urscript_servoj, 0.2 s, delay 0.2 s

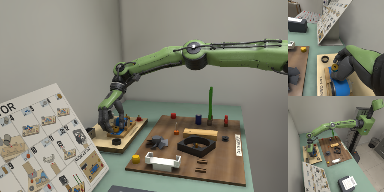R joints -49 97 29 63 124, 340 -731 59, 12 31 -94, 94 -35 0, 33, tips 14 23 124, 24 71 125, 6 70 125, -10 42 60. Torso joints 607. Base. Camera 1083 -176 428, -83 -48 -27, -49 87 -3
servoj([-0.8517, 1.6848, 0.5100, 1.0932, 2.1722])
rq_move(167)
set_thumb([0.014, 0.023, 0.124])
set_index([0.024, 0.071, 0.125])
set_middle([0.006, 0.070, 0.125])
set_ring([-0.010, 0.042, 0.060])
set_torso([0.607])
set_base([0.000, 0.000, 0.0000])

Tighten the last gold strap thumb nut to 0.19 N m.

servoj([-0.9081, 1.7456, 0.5028, 1.1658, 1.6714])
rq_move(169)
set_thumb([0.015, 0.023, 0.124])
set_index([0.024, 0.071, 0.126])
set_middle([0.007, 0.070, 0.125])
set_ring([-0.010, 0.040, 0.065])
set_base([0.000, 0.000, -0.0005])
